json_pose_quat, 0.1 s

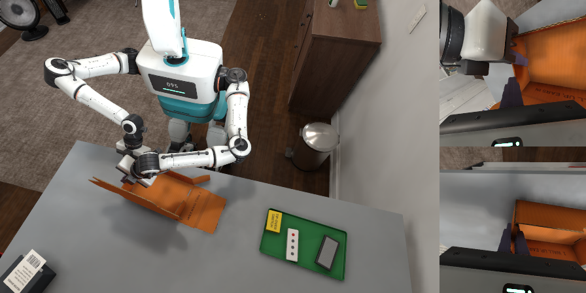R 496 -77 31, 49 -5 -87, 9 100 0, 9. L 531 -78 95, 8 -63 -77, 15 77 -62, 0. Base. Camera 731 398 934, -46 -17 -87, -29 96 -3
{"right": {"position": [0.496, -0.077, 0.031], "rotation": [0.256, 0.045, 0.965, -0.014], "gripper": 0.009}, "left": {"position": [0.531, -0.078, 0.095], "rotation": [0.064, 0.057, 0.940, -0.331], "gripper": 0.000}, "base": [0.000, 0.000, 0.000]}

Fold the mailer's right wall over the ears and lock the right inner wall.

{"right": {"rotation": [0.253, 0.045, 0.966, -0.015], "gripper": 0.008}, "left": {"position": [0.532, -0.077, 0.074], "rotation": [0.062, 0.056, 0.942, -0.326]}}
